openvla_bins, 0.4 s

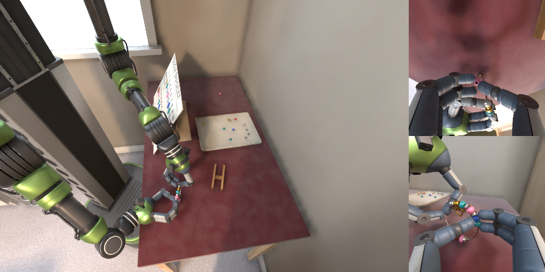R -94 233 671, 96 -21 19, 28 63 -72, 5, tips 0 -12 129, 12 10 130, -12 10 131. L -98 188 722, -5 84 55, 88 29 -36, 2, tips 0 10 129, 12 -12 131, -12 -7 130. Base. Camera 732, 2 -64 -77

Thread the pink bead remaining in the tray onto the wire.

128 128 128 128 128 128 0 128 128 128 128 128 128 128 128 128 128 128 128 128 128 128 0 128 128 128 128 128 128 128 128 128 128 128 128
